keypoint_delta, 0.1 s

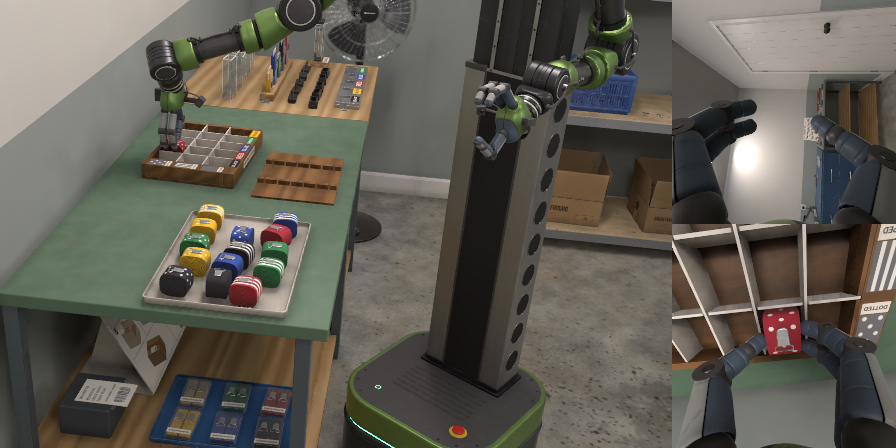R -360 785 2019, 0 100 -1, -15 -2 -99, 35, tips 0 -27 145, 12 25 146, -12 25 146. L 299 496 1474, -69 -16 -71, -3 98 -20, 55, tips 0 37 135, 12 -35 135, -12 -36 136. Base. Camera 845, 3 44 90, 100 -7 0

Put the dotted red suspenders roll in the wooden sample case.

R500500500501500505500500496t500499500i500503500m500503500 L500500500500495501500504499t500500500i500500500m500500500 B500500500
